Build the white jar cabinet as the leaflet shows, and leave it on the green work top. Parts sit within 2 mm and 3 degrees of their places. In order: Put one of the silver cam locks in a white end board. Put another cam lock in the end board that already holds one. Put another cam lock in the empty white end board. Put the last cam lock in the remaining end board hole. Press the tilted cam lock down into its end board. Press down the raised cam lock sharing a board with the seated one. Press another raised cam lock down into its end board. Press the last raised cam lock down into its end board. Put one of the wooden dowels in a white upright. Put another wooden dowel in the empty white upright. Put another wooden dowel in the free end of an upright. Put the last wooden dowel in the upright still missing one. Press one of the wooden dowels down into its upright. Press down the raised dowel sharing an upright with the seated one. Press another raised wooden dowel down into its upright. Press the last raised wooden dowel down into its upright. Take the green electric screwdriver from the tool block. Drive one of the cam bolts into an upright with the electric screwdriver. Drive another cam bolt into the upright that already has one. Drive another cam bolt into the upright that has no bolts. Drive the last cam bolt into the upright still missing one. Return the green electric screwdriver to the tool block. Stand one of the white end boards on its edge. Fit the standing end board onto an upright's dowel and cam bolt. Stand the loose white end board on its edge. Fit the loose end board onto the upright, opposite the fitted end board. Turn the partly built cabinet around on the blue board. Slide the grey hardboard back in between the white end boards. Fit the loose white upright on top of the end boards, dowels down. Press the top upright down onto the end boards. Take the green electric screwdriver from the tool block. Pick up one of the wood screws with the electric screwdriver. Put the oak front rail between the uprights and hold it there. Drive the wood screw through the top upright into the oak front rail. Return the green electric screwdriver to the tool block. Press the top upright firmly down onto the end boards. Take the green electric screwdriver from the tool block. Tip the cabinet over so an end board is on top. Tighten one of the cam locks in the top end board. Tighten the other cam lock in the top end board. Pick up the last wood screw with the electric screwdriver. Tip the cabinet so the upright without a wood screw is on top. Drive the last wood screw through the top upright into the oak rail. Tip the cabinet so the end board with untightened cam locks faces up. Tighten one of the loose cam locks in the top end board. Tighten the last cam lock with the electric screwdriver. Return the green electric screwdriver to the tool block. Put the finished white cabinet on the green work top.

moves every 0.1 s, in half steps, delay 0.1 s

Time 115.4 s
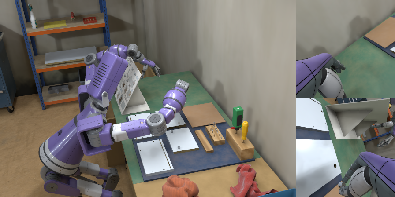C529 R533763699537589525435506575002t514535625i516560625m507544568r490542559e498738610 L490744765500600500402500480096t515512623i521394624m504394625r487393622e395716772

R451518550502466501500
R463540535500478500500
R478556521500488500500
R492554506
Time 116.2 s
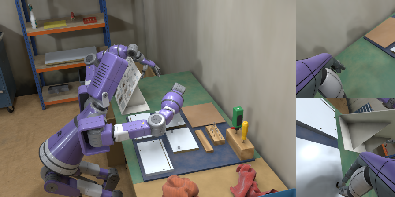C529 R521775710529589534418505557002t514535625i516560625m507544568r490542559e498745619 L490744765500600500402500480096t515512623i521394624m504394625r487393622e395716772

hold
hold
R501500498500496500500
R500502497500494500500
hold
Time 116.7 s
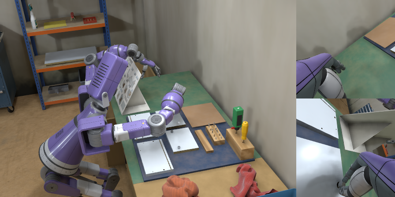C529 R522775710528589535417505556002t514535625i516560625m507544568r490542559e498746619 L490744765500600500402500480096t515512623i521394624m504394625r487393622e395716772

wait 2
R500502500498500499500
R503504500500500497500
R500506500
hold
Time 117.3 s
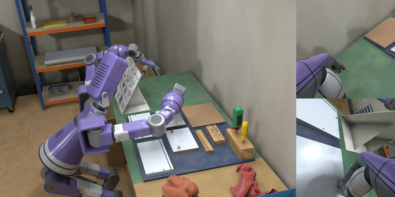C529 R522776710529589535416506555002t514535625i516560625m507544568r490542559e498746619 L490744765500600500402500480096t515512623i521394624m504394625r487393622e395716772

R499504502
hold
R499502502
R499502502
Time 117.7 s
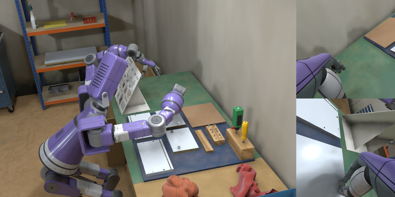C529 R522777710529589535416506555002t514535625i516559625m507544568r490542559e498746619 L490744765500600500402500480096t515512623i521394624m504394625r487393622e395716772

R500504500
R500506500
hold
Rt501507498i500495499
